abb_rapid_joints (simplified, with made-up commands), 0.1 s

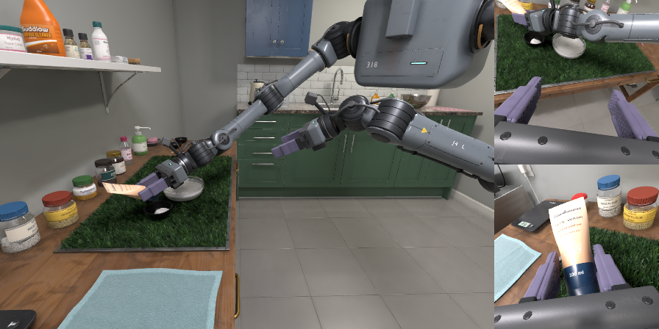R joints 45 24 -61 45 8 -6 -118, 793 -264 869, 93 13 -34, 12 -99 -6, 47. L joints 14 16 -39 117 -41 -44 -134, 431 -97 990, 45 -73 -51, -82 -57 8, 94. Torso joints 624. Base. Camera 888 395 1176, -53 -78 -35, -83 56 2
T_ROB_R: MoveAbsJ [44.9,24.2,-61.0,45.1,7.5,-5.6,-117.6], v10, fine, tool0;
T_ROB_R: g_MoveTo 46.9;
T_ROB_L: MoveAbsJ [13.5,16.2,-39.0,117.1,-41.0,-43.8,-134.3], v10, fine, tool0;
T_ROB_L: g_MoveTo 94.0;
Set_torso [624.5];
Set_base [0.0,0.0,0.0];

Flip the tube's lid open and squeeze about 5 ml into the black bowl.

T_ROB_R: MoveAbsJ [44.9,21.8,-62.3,40.5,11.7,-2.8,-119.8], v200, fine, tool0;
T_ROB_R: g_MoveTo 44.3;
T_ROB_L: MoveAbsJ [13.6,16.2,-39.0,117.1,-41.0,-43.7,-134.4], v10, fine, tool0;
Set_base [-0.1,-0.1,0.0];
